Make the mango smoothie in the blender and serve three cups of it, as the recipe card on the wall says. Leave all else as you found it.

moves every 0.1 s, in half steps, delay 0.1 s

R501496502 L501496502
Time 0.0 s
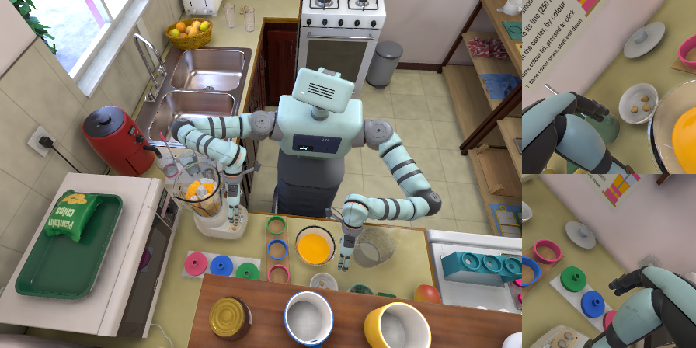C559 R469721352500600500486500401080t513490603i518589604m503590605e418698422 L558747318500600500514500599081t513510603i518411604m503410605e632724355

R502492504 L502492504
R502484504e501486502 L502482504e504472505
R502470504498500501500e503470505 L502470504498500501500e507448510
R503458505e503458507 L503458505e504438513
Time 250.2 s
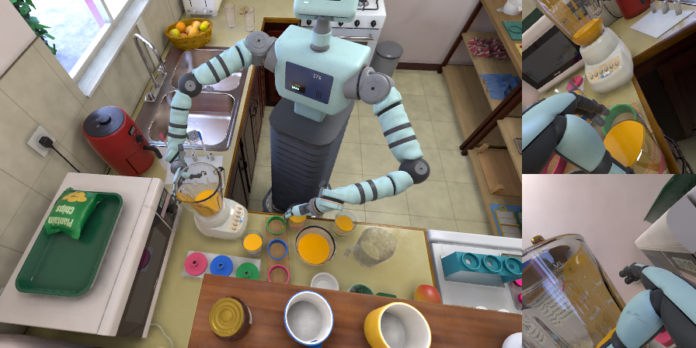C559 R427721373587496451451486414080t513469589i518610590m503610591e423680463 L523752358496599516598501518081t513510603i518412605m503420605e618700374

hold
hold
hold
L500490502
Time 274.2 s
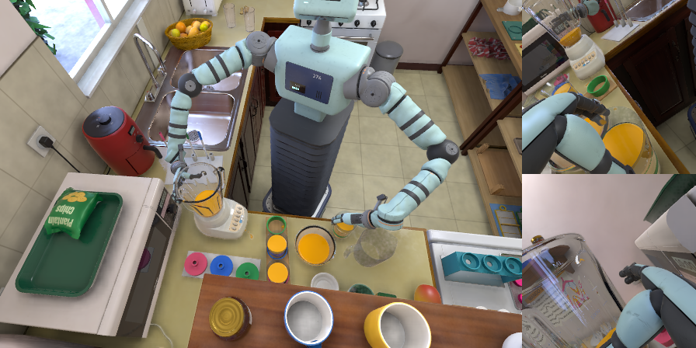C559 R427721373587496451451486414080t513469589i518610590m503610591e423680463 L568751349501598520600500495080t513508604i518413605m503418605e642694386

L489446507
L478434511
L462432515500498500500
L446440516500496500500
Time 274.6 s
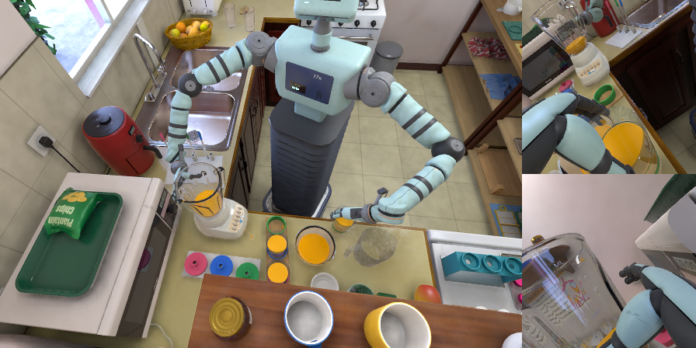C559 R428721373587496451451486414080t513469589i518610590m503610591e423680463 L565740351501598520600500495080t513508604i518413605m503418605e643689385

L432448516500496500500t500482503i499509502
L419460514
L412472512500496500500
L406482509
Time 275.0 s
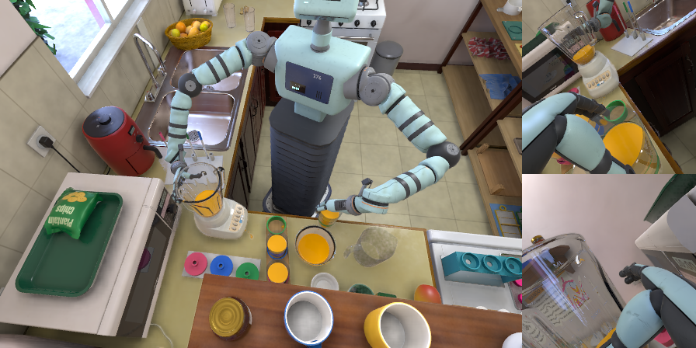C559 R427721373587496451451486414080t513469589i518610590m503610591e423680463 L551731353501598520600500497080t513508604i518413605m503418606e636687379

L403490508500496502500m501510500
L405500507498496502500
L405508507498496502500
L407514507498494502500
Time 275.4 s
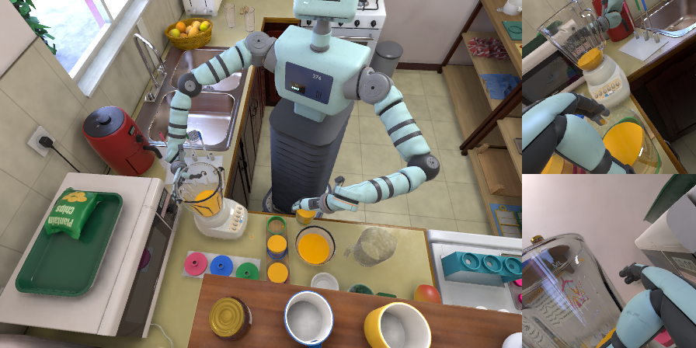C559 R427721373587496451451486414080t513469589i518610590m503610591e423680463 L527730354500598520600500500079t513507604i518413605m503418606e620691371

L411522506
L421530506498496500500
L436532507
L456524506
